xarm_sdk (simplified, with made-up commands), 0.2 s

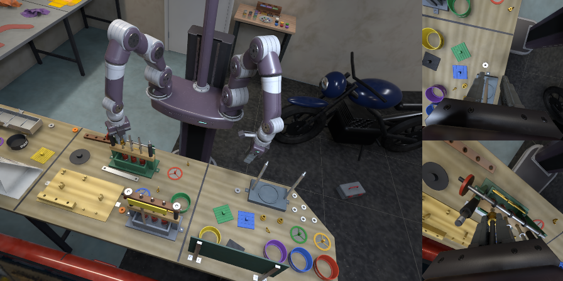R 332 -271 186, 1 1 -100, -72 70 0, 18. L 287 320 273, -1 -17 -99, -100 -1 1, 36. Base. Camera 976 208 1132, -64 -6 -77, -25 96 13
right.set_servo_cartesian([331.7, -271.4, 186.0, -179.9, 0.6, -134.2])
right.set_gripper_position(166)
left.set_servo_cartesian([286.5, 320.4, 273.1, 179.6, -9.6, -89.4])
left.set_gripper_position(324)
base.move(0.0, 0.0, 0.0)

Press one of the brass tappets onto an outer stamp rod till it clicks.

right.set_servo_cartesian([330.8, -271.2, 177.3, -179.9, 0.7, -134.2])
right.set_gripper_position(4)
left.set_servo_cartesian([285.8, 320.9, 273.1, 179.6, -9.6, -89.4])
base.move(-0.2, -0.2, 0.0)
